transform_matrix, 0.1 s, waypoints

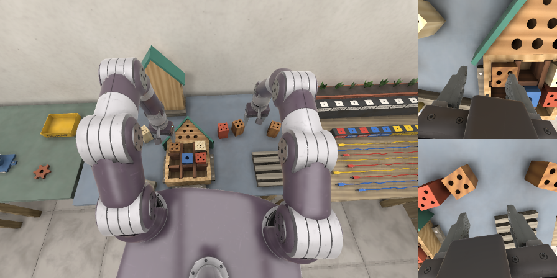R 557 -149 978, 0 0 -100, 17 -99 0, 65. L 432 259 959, 1 0 -100, -4 -100 0, 65. Base. Camera 9 6 1751, 49 5 -87, 11 -99 0
right matrix: 0.986 0.166 0.003 0.557 0.166 -0.986 -0.001 -0.149 0.003 0.001 -1.000 0.978; gripper: 0.065
left matrix: 0.999 -0.037 0.008 0.432 -0.037 -0.999 0.001 0.259 0.008 -0.001 -1.000 0.959; gripper: 0.065
base: 0.000 0.000 0.000

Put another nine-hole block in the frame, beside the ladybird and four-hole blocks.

right matrix: 0.988 0.157 0.005 0.557 0.157 -0.988 0.005 -0.149 0.005 -0.004 -1.000 0.978
left matrix: 0.935 -0.355 0.003 0.466 -0.355 -0.935 0.004 0.327 0.001 -0.005 -1.000 0.961
